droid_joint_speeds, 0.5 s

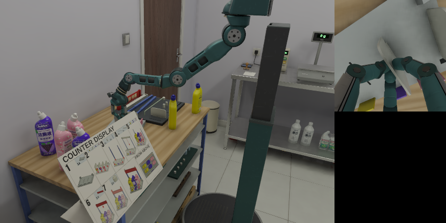R joints -15 42 50 19 -59 146, 630 177 85, -1 -4 -100, -72 -70 3, 0, tips 0 -6 152, 10 6 152, -6 3 151. Torso joints 788. Base. Camera -140 1268 718, 37 -84 -41, -91 -41 2

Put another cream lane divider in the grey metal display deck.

[0.00, -0.05, 0.01, 0.01, 0.08, -0.03, 0.88, 0.000, 0.000, 0.000, 0.000, 0.000, 0.000, 0.000, 0.000, 0.000, 0.000, 0.000, 0.000, 0.000]
